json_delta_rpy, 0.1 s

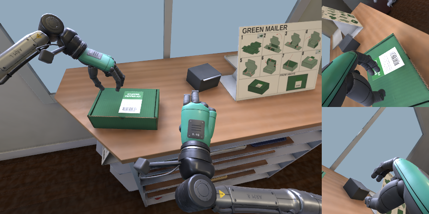R 404 -81 157, 80 -16 -57, 57 -7 82, 43, tips 15 18 124, 23 76 126, 6 76 126, -10 40 66, -21 39 60. L 535 181 136, 2 -3 -100, -5 100 -3, 40, tips 15 -19 124, 24 -74 125, 6 -74 125, -10 -40 66, -22 -39 59. Base. Head 0 42. Camera 118 -1 473, 69 0 -73, 0 -100 0

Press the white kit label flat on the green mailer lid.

{"right": {"position": {"x": -1.3, "y": -1.5, "z": 0.3}, "grip": 0.54}, "left": {"position": {"x": 7.3, "y": -20.1, "z": -8.2}, "grip": 0.41}}
